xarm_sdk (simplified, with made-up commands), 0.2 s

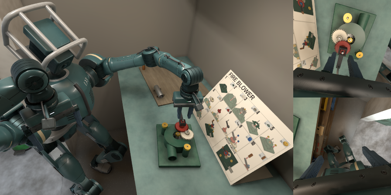R 277 -221 303, -1 0 -100, -35 -94 0, 110. L 566 144 164, 1 1 -100, -89 -45 -1, 33. Base. Camera 642 -398 733, -32 67 -67, 90 43 1
right.set_servo_cartesian([276.9, -220.7, 303.3, 179.9, 0.4, -20.5])
right.set_gripper_position(850)
left.set_servo_cartesian([566.2, 143.9, 163.9, -179.4, 0.4, -63.3])
left.set_gripper_position(256)
base.move(0.0, 0.0, 0.0)

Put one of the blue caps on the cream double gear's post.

right.set_servo_cartesian([277.1, -220.7, 303.2, 179.9, 0.4, -20.5])
left.set_servo_cartesian([570.2, 169.5, 179.4, -179.5, 0.4, -62.4])
